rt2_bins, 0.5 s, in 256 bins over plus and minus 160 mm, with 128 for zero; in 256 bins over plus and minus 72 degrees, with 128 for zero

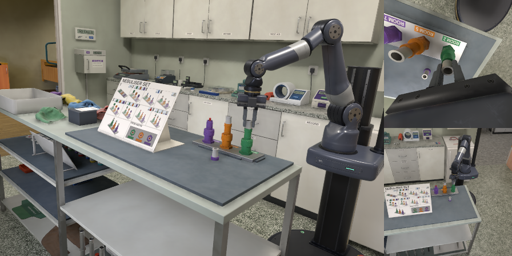R 440 -259 153, 0 0 -100, -57 82 0, 24. Base. Camera 1486 324 421, -74 -63 -25, -66 75 6

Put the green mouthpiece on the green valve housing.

0 128 128 128 128 128 128 177 128 128 128
